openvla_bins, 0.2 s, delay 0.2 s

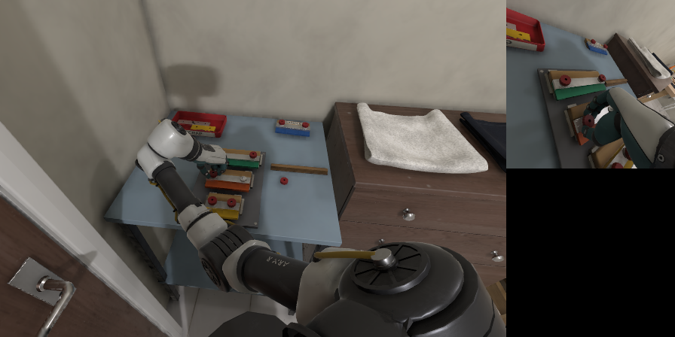R -127 12 761, -3 69 72, 82 -40 41, 18, tips 14 29 124, 24 61 126, 6 63 125, -10 43 56, -22 41 51. Base. Head -39 44. Camera 611, 2 -70 -72

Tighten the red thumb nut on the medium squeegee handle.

128 128 128 130 87 86 68 127 124 128 128 132 127 128 133 128 128 128 128 128 128 128 128 128 128 128 128
